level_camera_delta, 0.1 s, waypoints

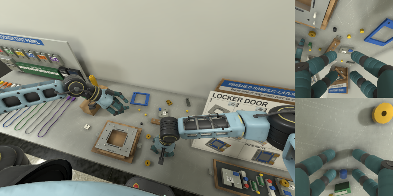R 73 598 162, -1 100 -3, -96 0 29, 25, tips 18 -21 131, 19 21 131, -19 21 131, -19 -21 131. L -113 453 320, 62 77 14, -23 0 97, 21, tips 19 18 131, 19 -19 131, -19 -18 131, -19 18 131. Base. Camera 614, 0 77 63, 100 0 0

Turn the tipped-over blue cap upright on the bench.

R500500500499500499489t500506500i500495500m500495500r500504500 L500500500500500500499t500500500i500499500m500501499r500500500 B500500500
